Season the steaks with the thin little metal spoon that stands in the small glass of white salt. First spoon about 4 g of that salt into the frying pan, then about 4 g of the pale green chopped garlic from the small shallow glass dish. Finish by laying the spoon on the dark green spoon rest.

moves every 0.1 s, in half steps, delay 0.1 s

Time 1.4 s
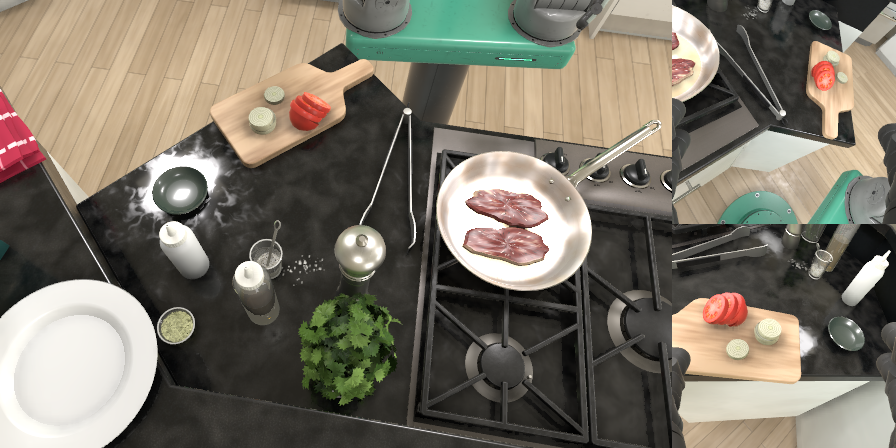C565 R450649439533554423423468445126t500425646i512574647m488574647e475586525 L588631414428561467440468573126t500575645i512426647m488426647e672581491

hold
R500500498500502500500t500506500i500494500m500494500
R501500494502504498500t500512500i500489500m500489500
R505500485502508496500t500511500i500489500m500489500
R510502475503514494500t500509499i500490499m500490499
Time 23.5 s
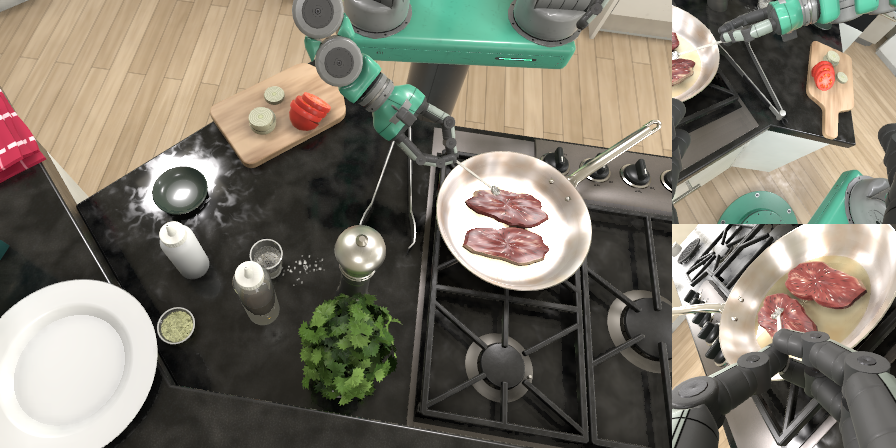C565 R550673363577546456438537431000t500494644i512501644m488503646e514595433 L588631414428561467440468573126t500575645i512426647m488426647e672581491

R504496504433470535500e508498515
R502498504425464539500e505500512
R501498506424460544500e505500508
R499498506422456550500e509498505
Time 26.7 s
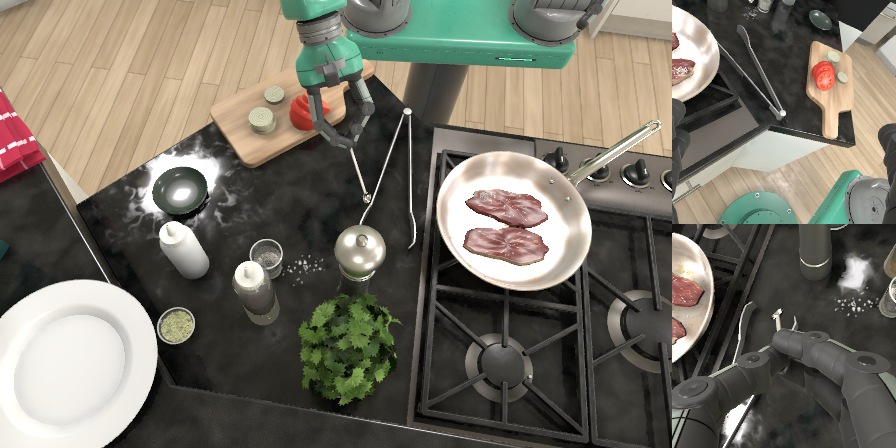C565 R498655355518584449402519496000t500494644i512501644m488503646e529586438 L588631414428560467439468573126t500575645i512426647m488426647e672581491

R407512457519556490500
R414514458515550492500
R424512461511542493500
R439512468510534495500
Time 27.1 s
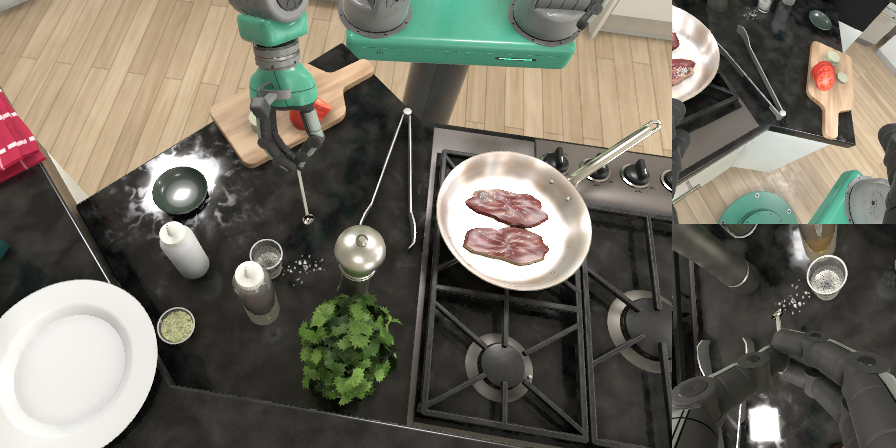C565 R482657347508589455407523528000t500494644i512501644m488503646e515590428 L588631414428560467440468573126t500575645i512426647m488426647e672581491

R455508476506524497500
R477504486502514498500m500488493
hold
hold
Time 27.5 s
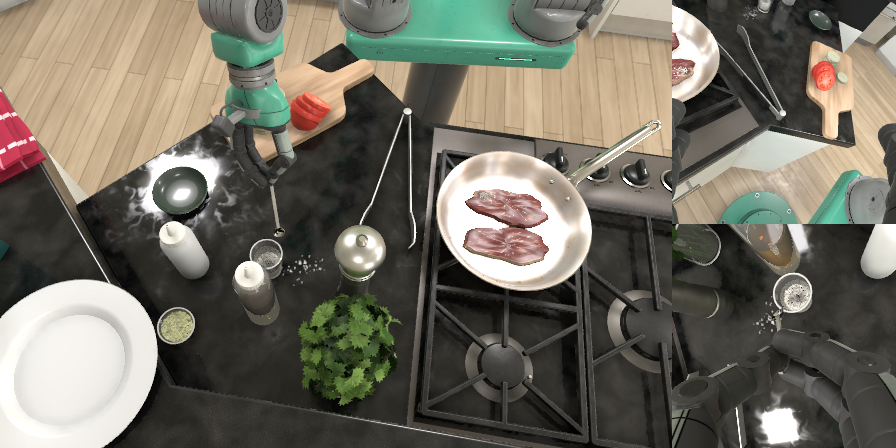C565 R476658344504590457411523540000t500494644i512501644m488503645e509592426 L588631414428560467440468573126t500575645i512426647m488426647e672581491

hold
R500500500
hold
hold
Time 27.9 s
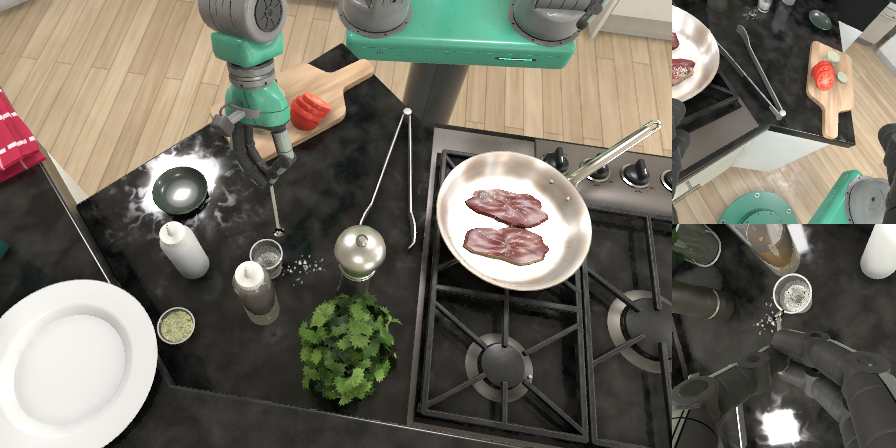C565 R476658344504590457411523540000t500494644i512501644m488503645e509592426 L588631414428561467440468573126t500575645i512426647m488426647e672581491

hold
hold
hold
hold
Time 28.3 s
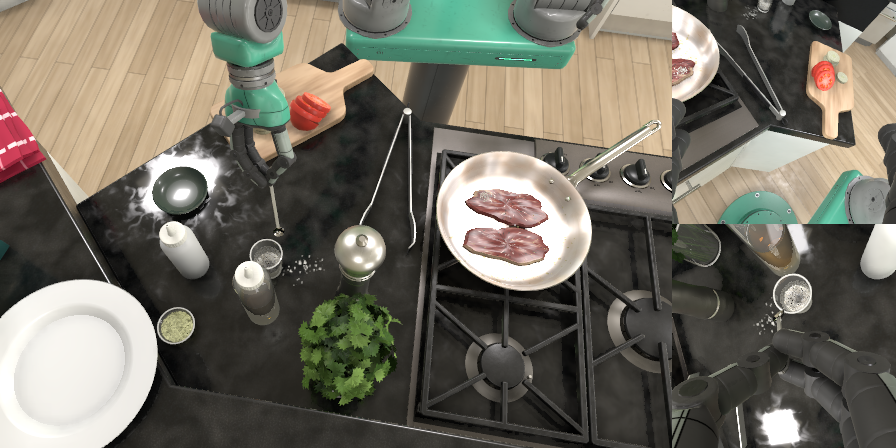C565 R476658344504590457411523540000t500494644i512501644m488503645e509591426 L588631414428561467440468573126t500575645i512426647m488426647e672581491

hold
hold
hold
hold
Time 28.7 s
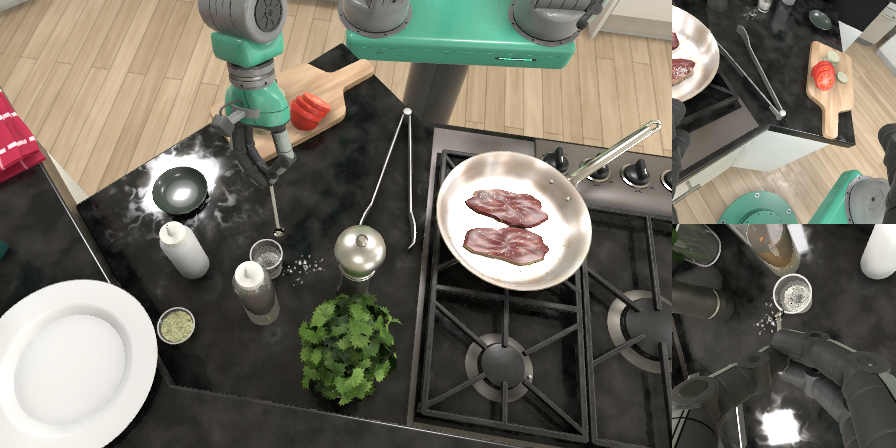C565 R476658344504590457411523540000t500494644i512501644m488503645e509591426 L588631414428561467440468573126t500575645i512426647m488426647e672581491

hold
hold
hold
hold
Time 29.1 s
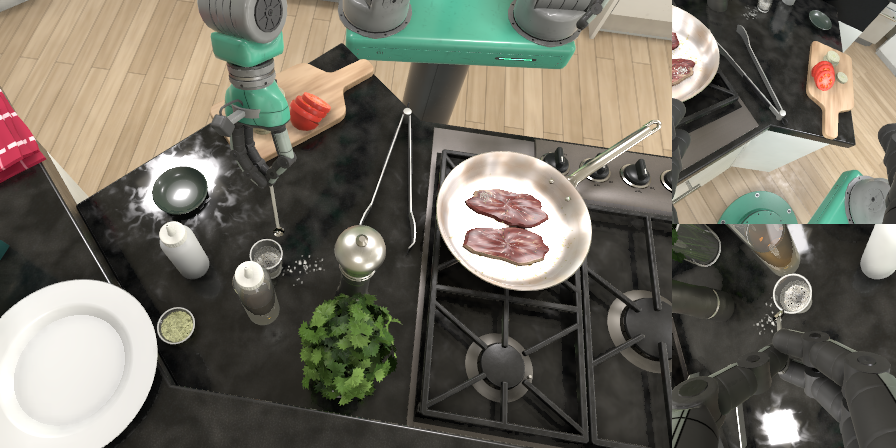C565 R476658344504590457411523540000t500494644i512501644m488503645e509592426 L588631414428561467440468573126t500575645i512426647m488426647e672581491

hold
hold
Rm500489494
hold
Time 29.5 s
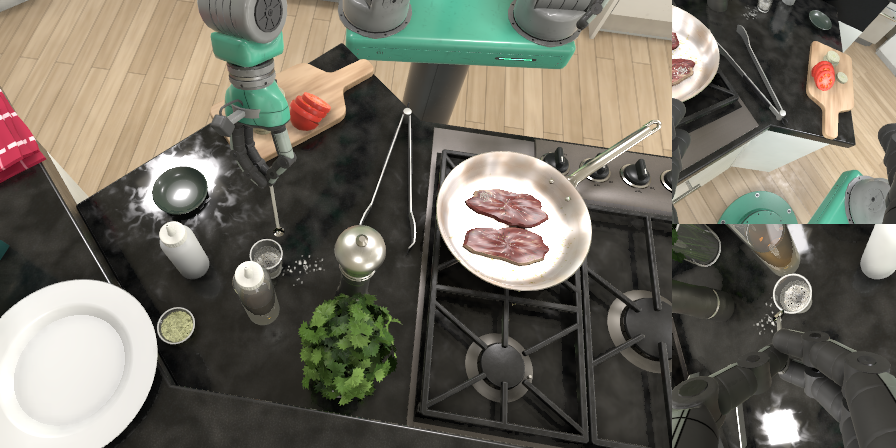C565 R476658344504590457411523540000t500494644i512501644m488503645e509591426 L588631414428561467440468573126t500575645i512426647m488426647e672581491

hold
hold
hold
hold
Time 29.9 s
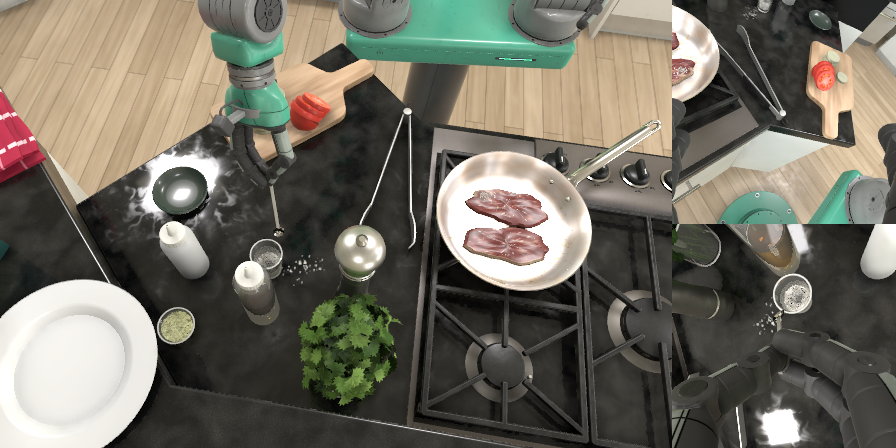C565 R476658344504590457411523540000t500494644i512501644m488503645e509591426 L588631414428561467440468573126t500575645i512426647m488426647e672581491

hold
hold
hold
hold
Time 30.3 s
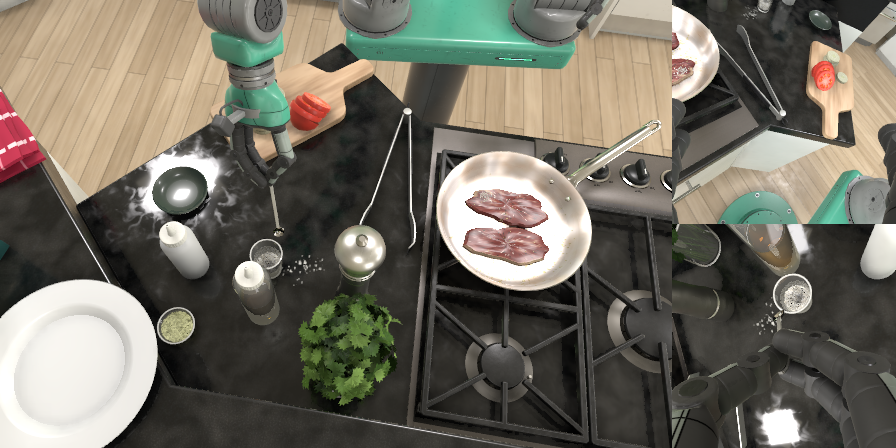C565 R476658344504590457411523540000t500494644i512501644m488503645e509591426 L588631414428561467440468573126t500575645i512426647m488426647e672581491

hold
hold
hold
hold
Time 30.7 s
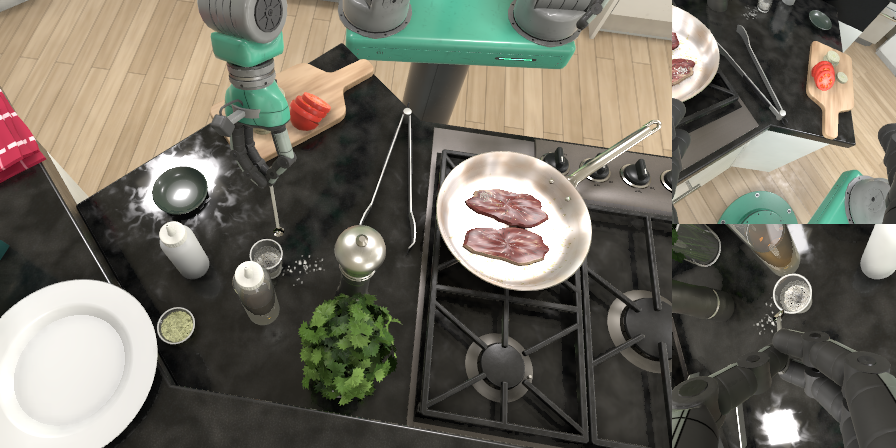C565 R476658344504590457411523540000t500494644i512501644m488503645e509591426 L588631414428561467440468573126t500575645i512426647m488426647e672581491

hold
hold
hold
hold
